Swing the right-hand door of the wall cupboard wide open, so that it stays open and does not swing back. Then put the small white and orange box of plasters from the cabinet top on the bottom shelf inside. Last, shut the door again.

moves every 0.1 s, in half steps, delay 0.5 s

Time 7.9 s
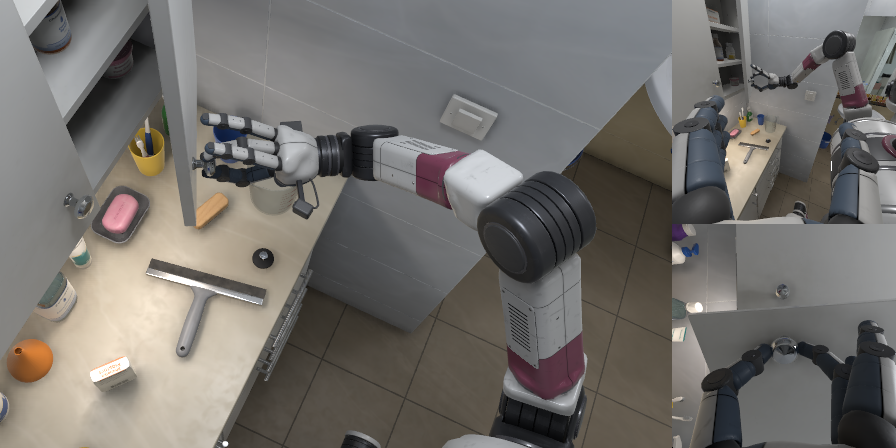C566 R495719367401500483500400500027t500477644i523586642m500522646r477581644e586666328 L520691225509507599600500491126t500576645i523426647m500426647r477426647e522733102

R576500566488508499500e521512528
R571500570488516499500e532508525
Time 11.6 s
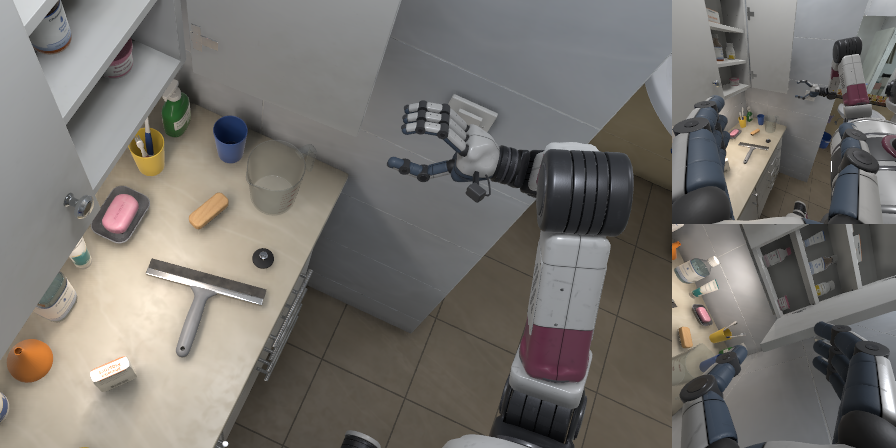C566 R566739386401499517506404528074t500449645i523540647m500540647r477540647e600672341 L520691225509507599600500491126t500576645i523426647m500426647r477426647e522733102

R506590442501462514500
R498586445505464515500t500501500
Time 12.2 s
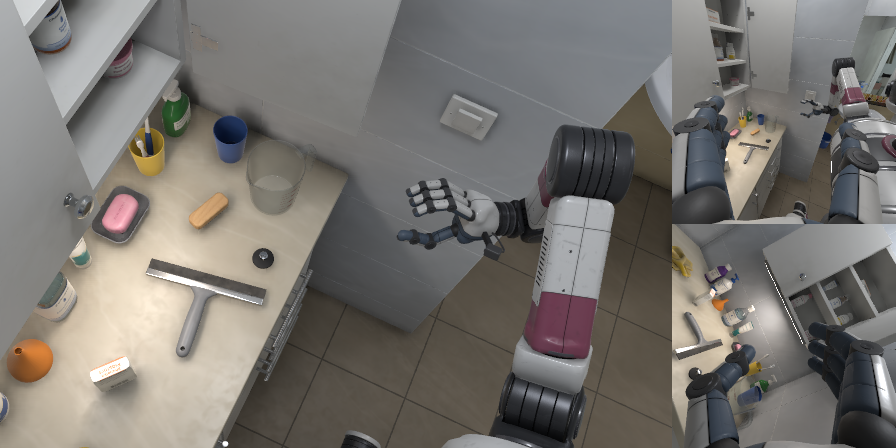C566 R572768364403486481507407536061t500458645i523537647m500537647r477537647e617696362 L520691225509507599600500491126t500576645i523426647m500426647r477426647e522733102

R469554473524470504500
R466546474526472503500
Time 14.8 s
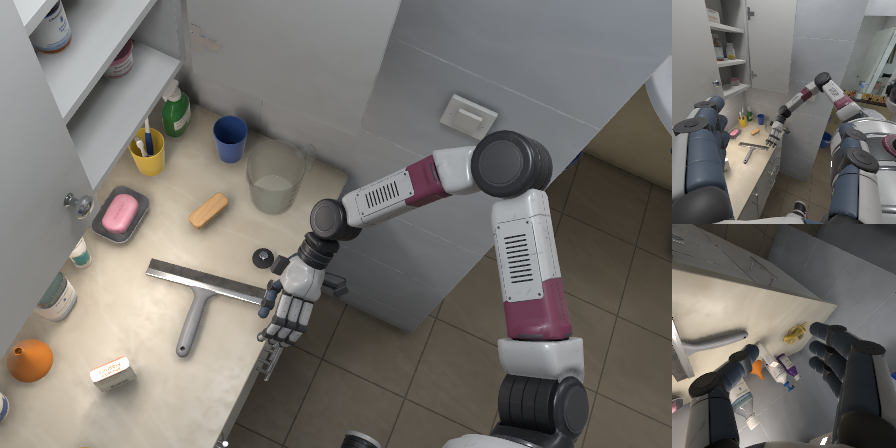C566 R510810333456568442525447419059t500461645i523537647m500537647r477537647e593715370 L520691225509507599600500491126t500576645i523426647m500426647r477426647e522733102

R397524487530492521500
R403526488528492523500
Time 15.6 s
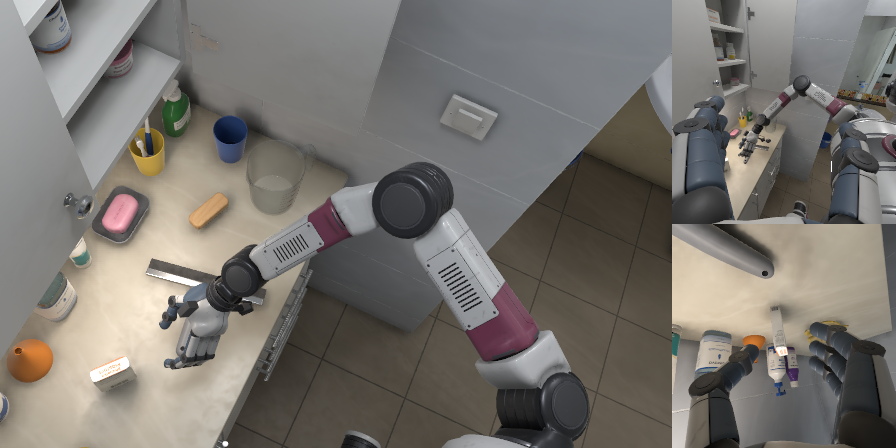C566 R467820326442575469544497410059t500461645i523537647m500537647r477537647e559721356 L519691225509507599600500491126t500576645i523426647m500426647r477426647e522733102

hold
R500500500
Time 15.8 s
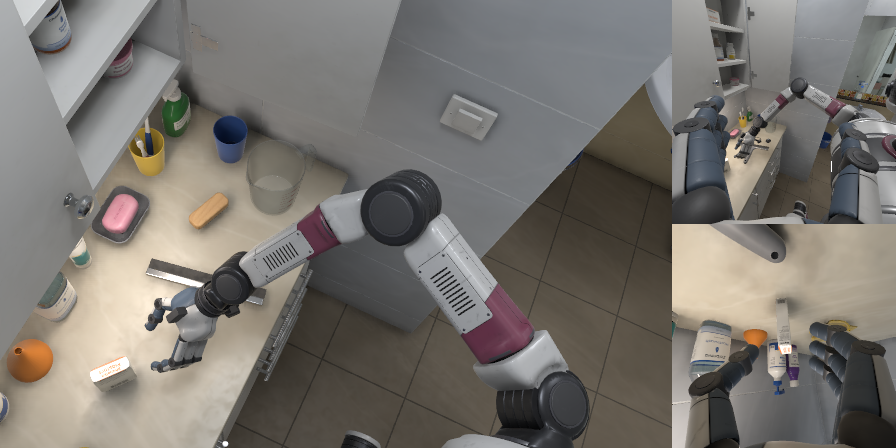C566 R465821326440574470545499411059t500461645i523537647m500537647r477537647e557724355 L520691225509507599600500491126t500576645i523426647m500426647r477426647e522733102

R492506495500500504500t500505500i500495500m500495500r500495500
R477518488497500510500
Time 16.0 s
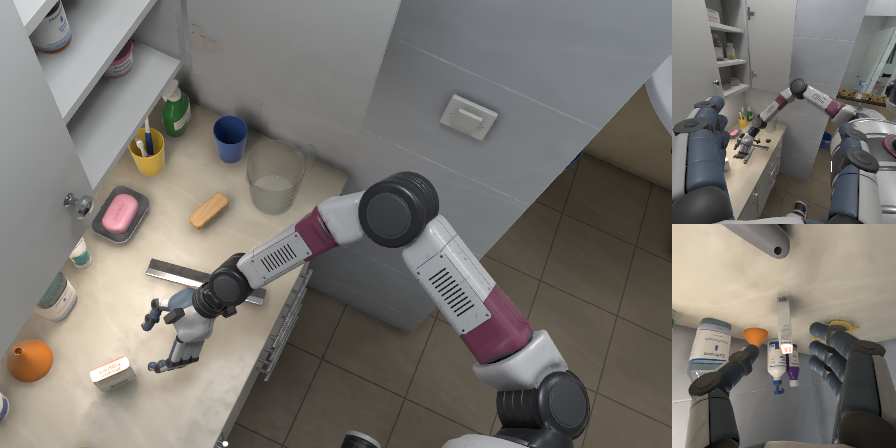C566 R465821326440574470545499411059t500461645i523537647m500537647r477537647e557724355 L520691225509507599600500491126t500576645i523426647m500426647r477426647e522733102

R462534480492500515500t500505500i500495500m500495500r500495500
R449546472490498523500t500506499
R443550470487498525500t500501500i500499500m500499500r500499500e510642505
R443546472490500523500t500501500i500499500m500499500r500499500e509644491
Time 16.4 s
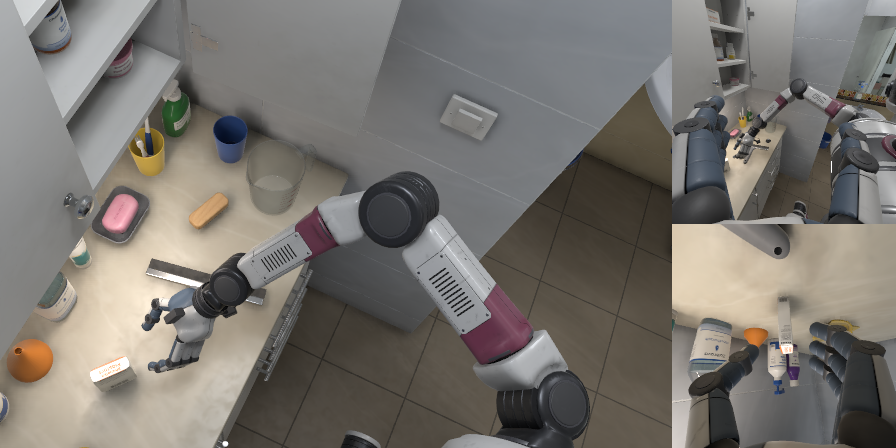C566 R464821326439574470545500411057t500462645i523537647m500537647r477537647e557725355 L520691225509507599600500491126t500576645i523426647m500426647r477426647e522733102

R448538476492502519500e504622478
R458530480495502514500e505596474
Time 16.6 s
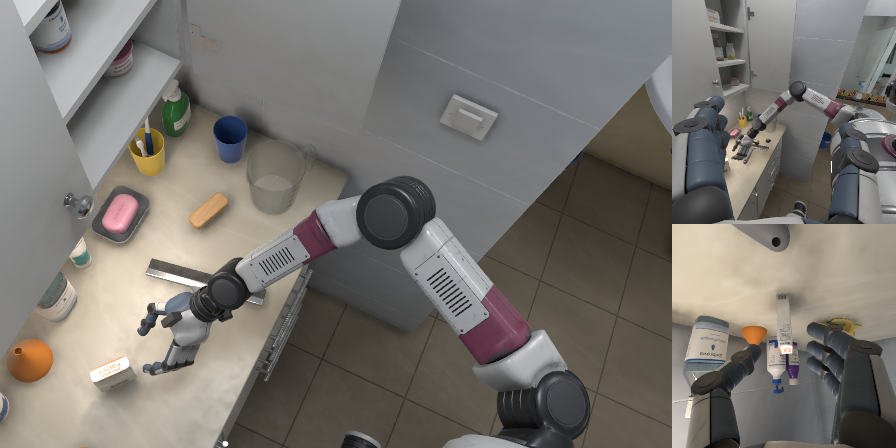C566 R459825322435568467545500411050t500465645i523533647m500533647r477533647e556732356 L520691225509507599600500491126t500576645i523426647m500426647r477426647e522733102

R471520487495502510500e500564478
R487510493e501530488
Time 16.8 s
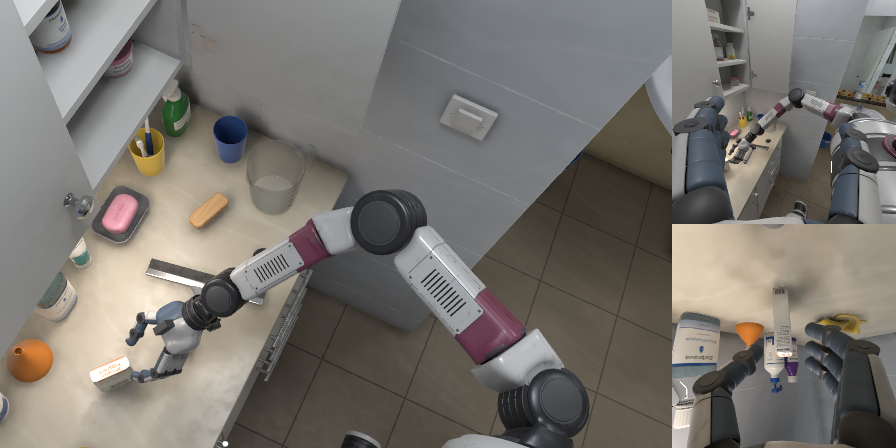C566 R452830319430561463546500411047t500467645i523532647m500532647r477532647e557746356 L520691225509507599600500491126t500576645i523426647m500426647r477426647e522733102

R496502500500500502500
hold
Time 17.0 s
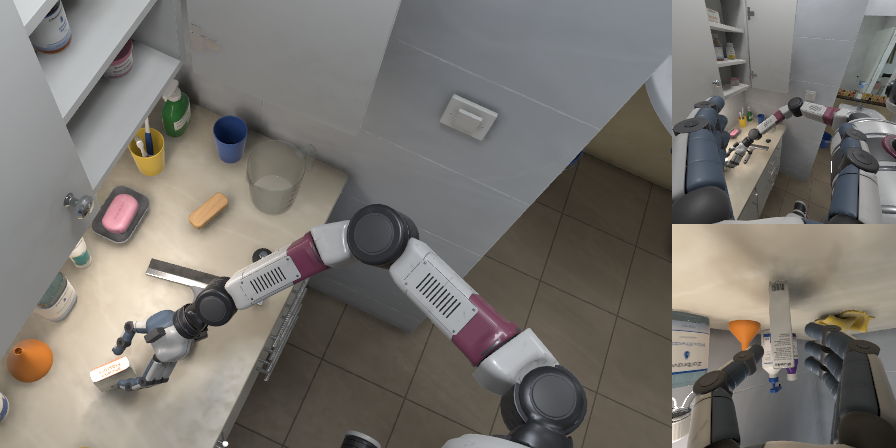C566 R448833317427557462546500411047t500467645i523532647m500532647r477532647e557759354 L520691225509507599600500491126t500576645i523426647m500426647r477426647e522733102

hold
Rt500504500i500496500m500495500r500496500
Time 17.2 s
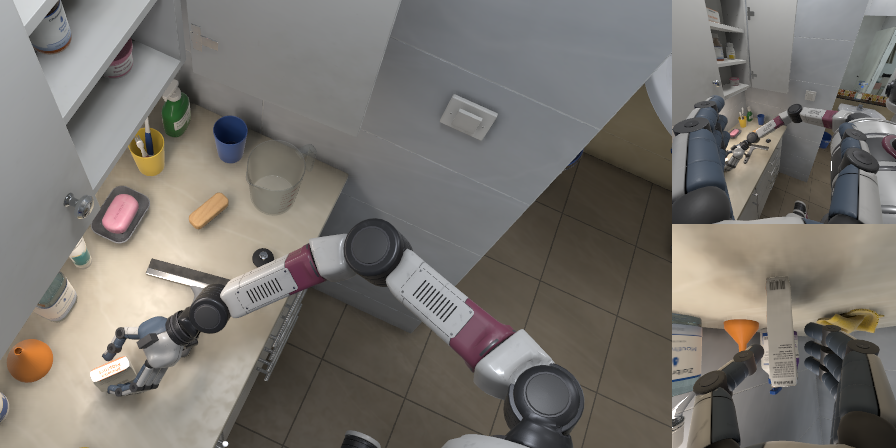C566 R444836315425553462545500411047t500467645i523532647m500532647r477532647e557767352 L520691225509507599600500491126t500576645i523426647m500426647r477426647e522733102

Rt500512500i500488500m500488500r500488500
Rt500512500i500488500m500488500r500488500
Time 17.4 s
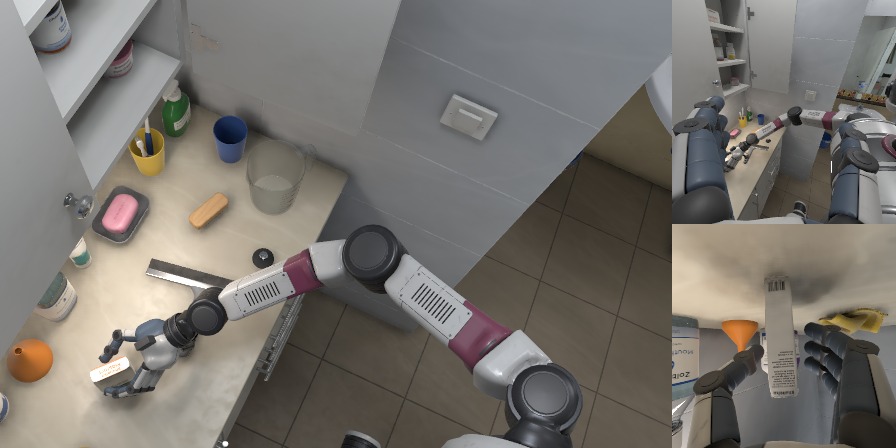C566 R444836315424553462545500411047t500467645i523532647m500532647r477532647e557767351 L520691225509507599600500491126t500576645i523426647m500426647r477426647e522733102

Rt500512500i500488500m500488500r500487500
Rt500504499i500498499m500498499r500498499
Rt500506498i500498499m500497499r500498499
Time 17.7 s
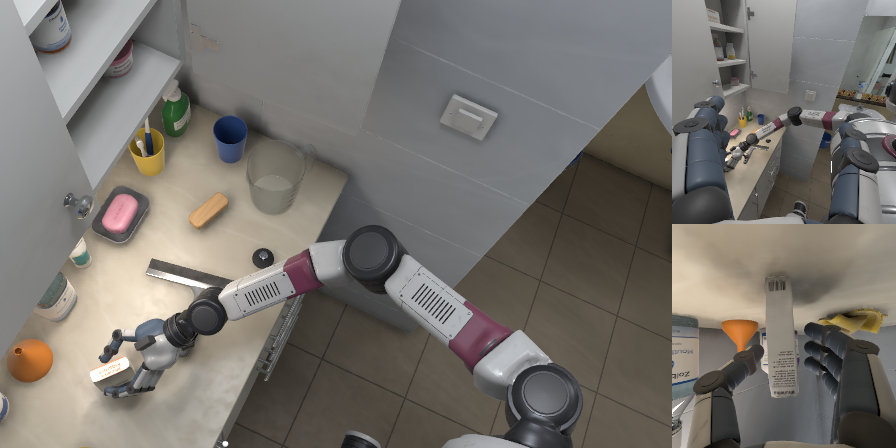C566 R444836315424553462545500411047t500467645i523532647m500532647r477532647e557768351 L520691225509507599600500491126t500576645i523426647m500426647r477426647e522733102

R500496500t500509496i500497498m500496498r500497498
R500476500t500508497i500496499
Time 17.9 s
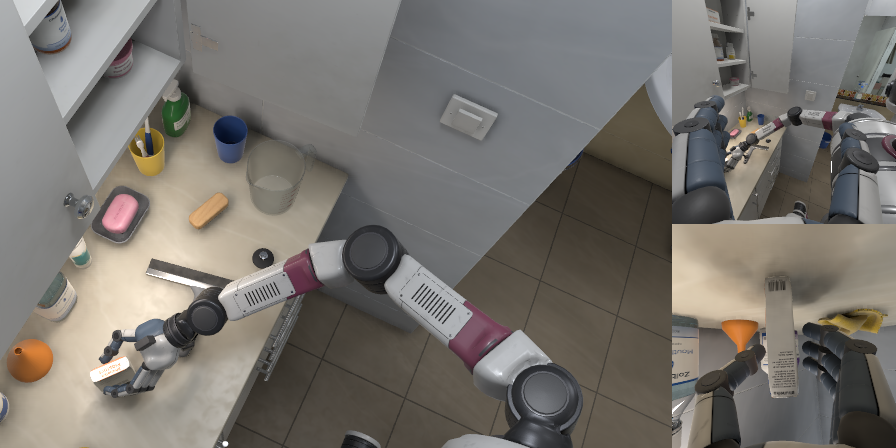C566 R444836315424553462545500411034t500473645i523525647m500525647r477525647e557768351 L520691225509507599600500491126t500576645i523426647m500426647r477426647e522733102

R502452502500502500500i500495499m500495499r500495499
R503426508500506500500
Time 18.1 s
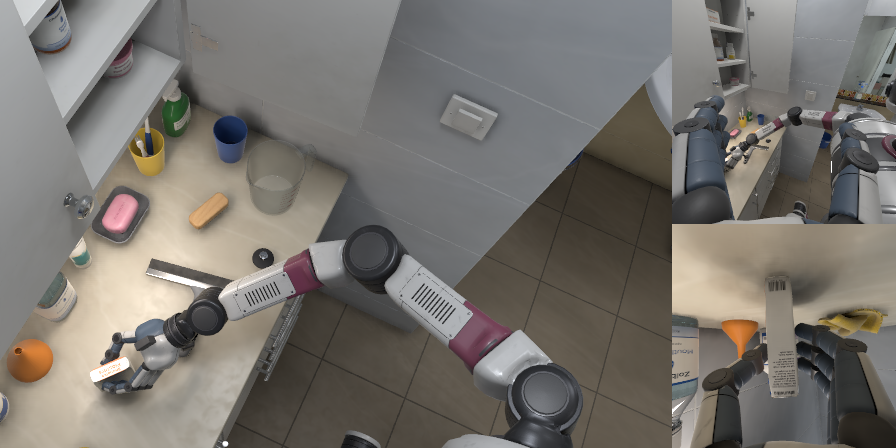C566 R444836315424553462545500411023t500478645i523519647m500519647r477519647e557768351 L520691225509507599600500491126t500576645i523426647m500426647r477426647e522733102

R506408515500510500500
R513400528500516500500r500496499
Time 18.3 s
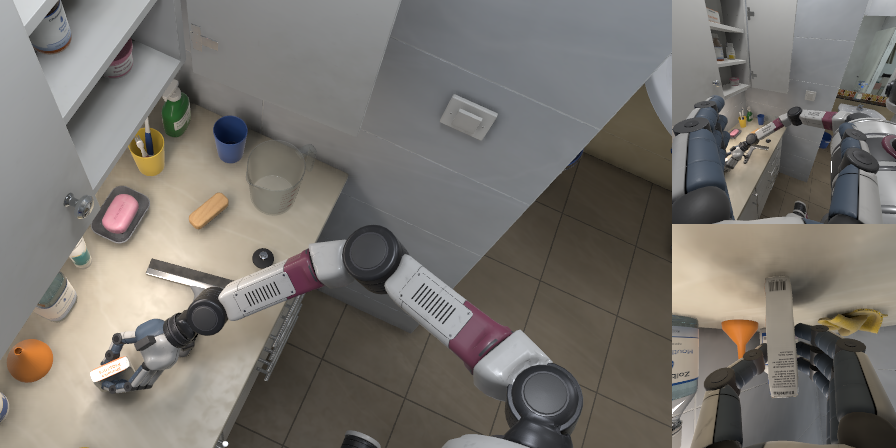C566 R444836315424553462545500411022t500480644i523520646m500520647r477520646e557767351 L520691225509507599600500491126t500576645i523426647m500426647r477426647e522733102

R518404538500524500500
R523410549500530500500
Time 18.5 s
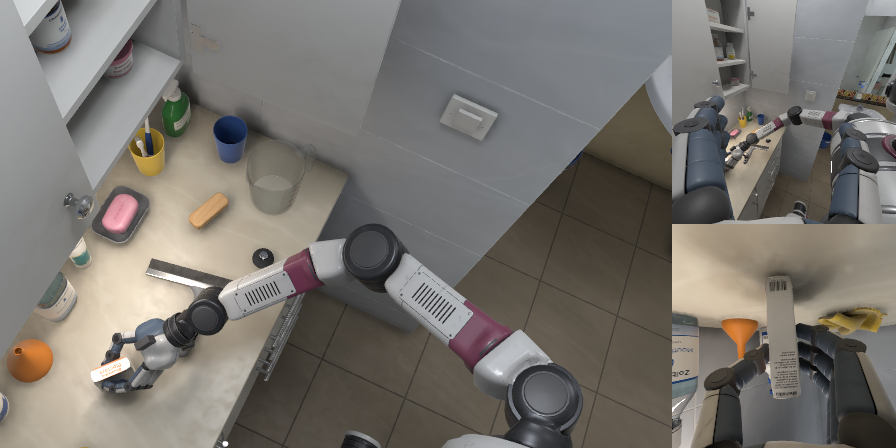C566 R444831315424553462545500411022t500480644i523519646m500519646r477519646e557762353 L520691225509507599600500491126t500576645i523426647m500426647r477426647e522733102

R524416557500534498500
R526420561500538498500
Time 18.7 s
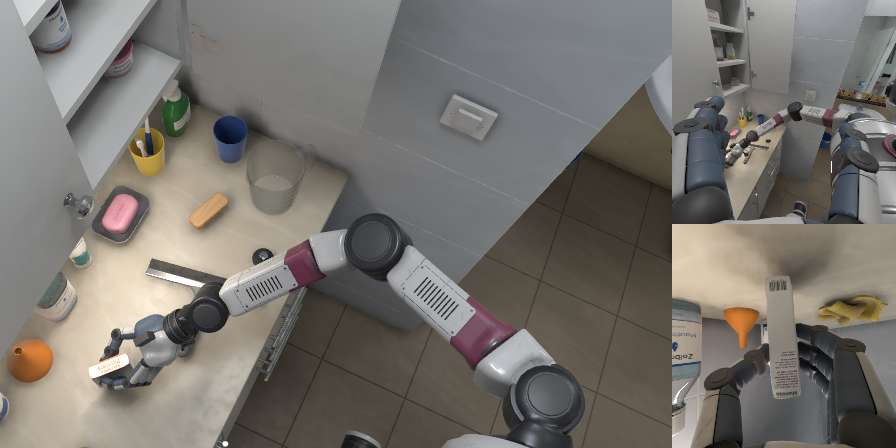C566 R445822317423553465541500409022t500480644i523519646m500519647r477519646e557751356 L520691225509507599600500491126t500576645i523426647m500426647r477426647e522733102

R526422561500538498500e511388467
R526422561500538500500
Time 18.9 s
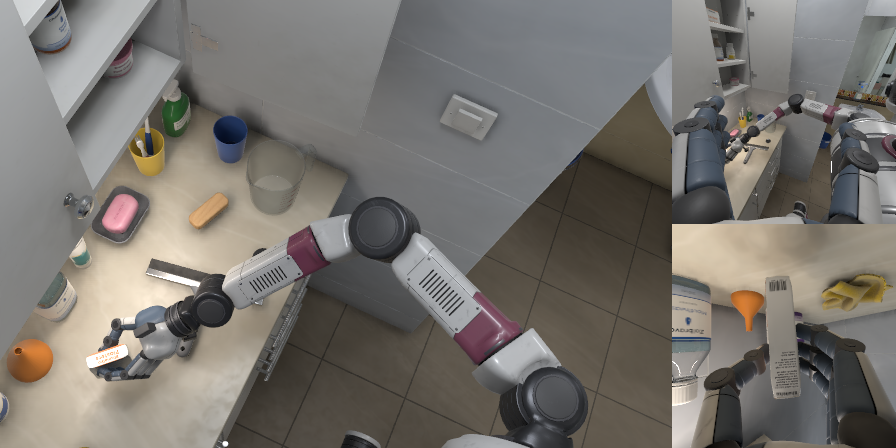C566 R446814320421553469536500407022t500480644i523519646m500519647r477519646e557737357 L520691225509507599600500491126t500576645i523426647m500426647r477426647e522733102

R524422559500538500500
R524422559502540498500
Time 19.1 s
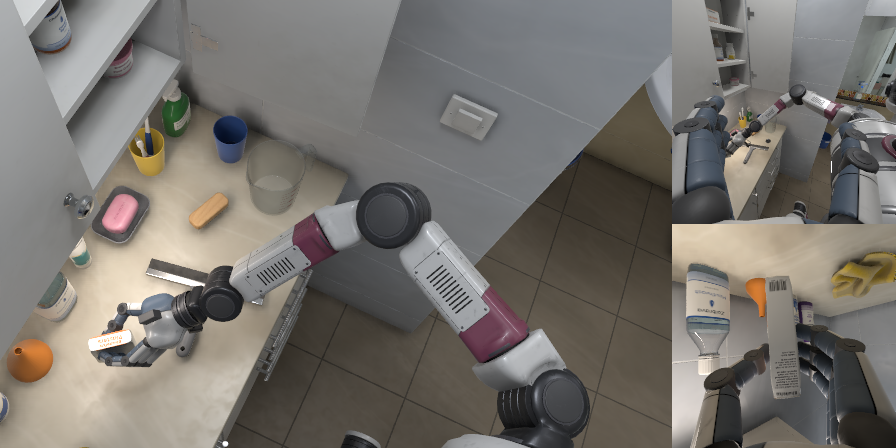C566 R449802327417553481522500402021t500480644i523519646m500519647r477519646e558723355 L520691225509507599600500491126t500576645i523426647m500426647r477426647e522733102

R524420559502538498500
R522418559500536498500e513418433
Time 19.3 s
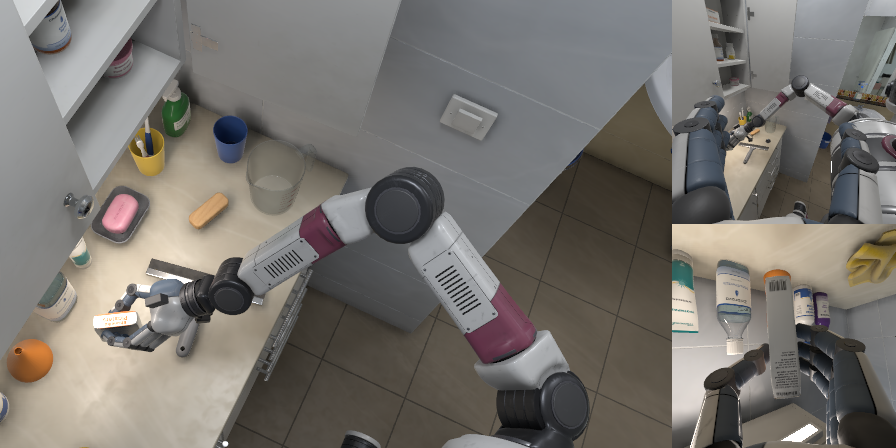C566 R452794334415553493508500400021t500480644i523519646m500519647r477519646e560711352 L520691225509507599600500491126t500576645i523426647m500426647r477426647e522733102

R522416559500536500500e511426429
R520414558500534500500e508430422
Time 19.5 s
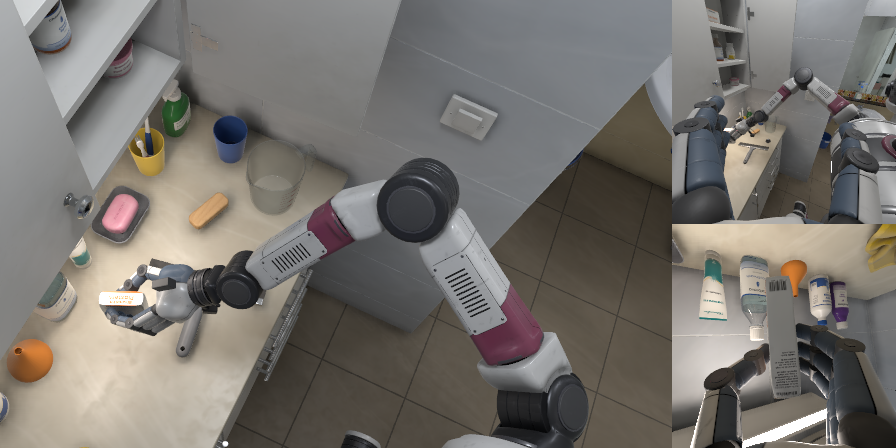C566 R454788339415552501498499400021t500480644i523519646m500519647r477519646e562701348 L520691225509507599600500491126t500576645i523426647m500426647r477426647e522733102

R516412554500530498500e507438416
R515410552502526498500
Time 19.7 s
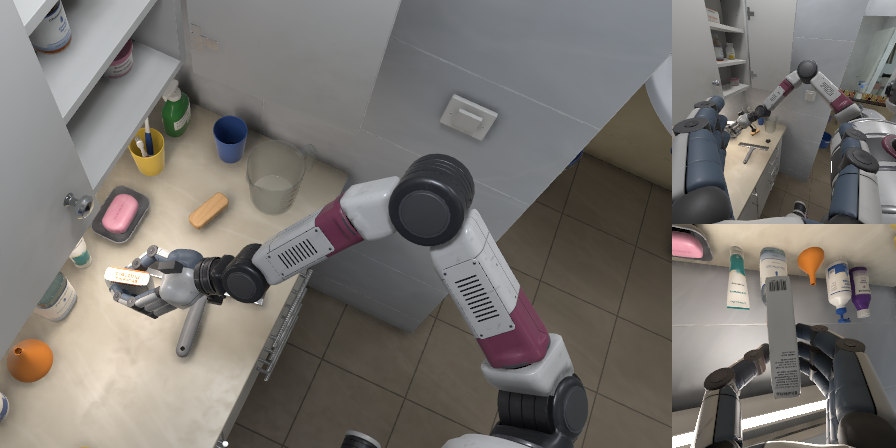C566 R458777347417553516481500402021t500480644i523519646m500519647r477519646e563691342 L520691225509507599600500491126t500576645i523426647m500426647r477426647e522733102

R513408552502524498500
R511406551500520500500
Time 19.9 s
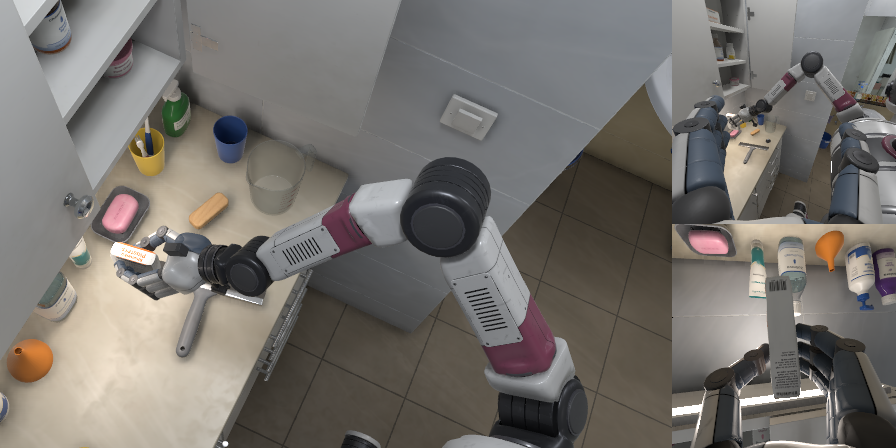C566 R461769354419553527468499405021t500480644i523519646m500519647r477519646e565683335 L520691225509507599600500491126t500576645i523426647m500426647r477426647e522733102

R509406549500516500500
R509408545500512500500
